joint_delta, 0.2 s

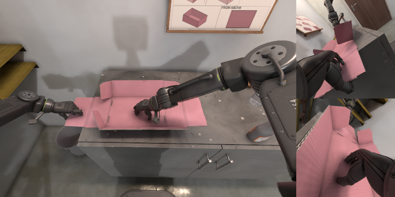R joints 95 14 -134 96 53 -15 50, 470 35 815, 0 0 -100, 44 90 -1, 53, tips 12 11 105, 17 76 106, 4 77 105, -10 81 102, -23 81 89. L joints 55 65 -84 65 147 -63 -108, 466 367 797, 5 -26 -97, -20 94 -26, 25, tips 14 -13 91, 13 -66 92, 5 -37 62, -8 -34 56, -18 -33 50. Torso joints 718. Base. Head 2 51. Camera 124 5 1383, 63 2 -78, 3 -100 0

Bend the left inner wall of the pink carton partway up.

R481497496485492502497516t500488500i500504500m500503501r500500500l500501500 L512506497522485509525499t500499499i499499501m500500500r500500500l500500500 T499 B500500500 E500500
